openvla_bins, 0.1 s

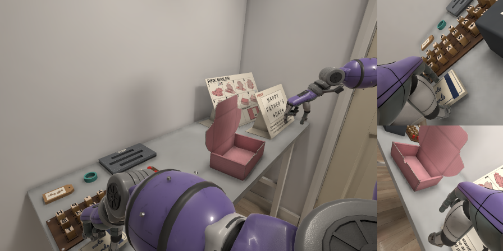R 461 -19 863, -1 92 40, -99 -6 12, 32, tips 15 15 124, 15 79 126, 6 43 74, -10 40 66. L -189 268 444, -14 96 23, 77 26 -58, 31, tips 15 -20 124, 15 -87 126, 6 -44 68, -10 -40 60. Base. Camera 449, 1 -92 -39

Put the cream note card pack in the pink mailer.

128 128 128 128 128 128 84 128 128 128 128 128 128 128 128 128 128 128 128 132 112 125 128 131 129 42 128 128 128 128 128 128 128 128 128 128 127 127 128 128 128
